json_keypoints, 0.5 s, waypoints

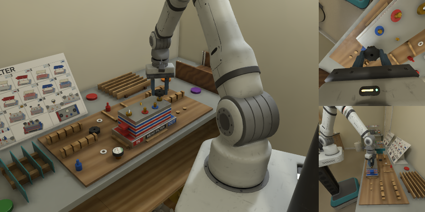R 426 -394 163, 0 0 -100, 86 51 0, 44. Base. Camera 55 580 703, 31 -81 -50, -93 -36 1
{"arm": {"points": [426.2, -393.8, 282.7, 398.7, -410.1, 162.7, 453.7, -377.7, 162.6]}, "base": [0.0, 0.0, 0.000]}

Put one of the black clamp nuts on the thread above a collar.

{"arm": {"points": [426.6, -394.1, 277.0, 403.4, -408.0, 157.1, 449.8, -380.7, 157.0]}, "base": [0.1, 0.0, 0.000]}
